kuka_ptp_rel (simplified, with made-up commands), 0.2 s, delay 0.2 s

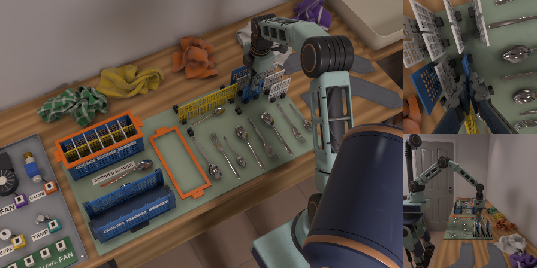R joints 23 49 10 80 -10 52 -100, 593 -172 947, 0 -1 -100, -100 1 0, 2. Torso joints 431. Base. Camera -107 456 2134, 44 -27 -86, -49 -87 2

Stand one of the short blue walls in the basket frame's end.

PTP_REL {A1 0.07, A2 -0.87, A3 0.15, A4 0.09, A5 0.08, A6 0.76, A7 -0.01}
GRIP(0.0)
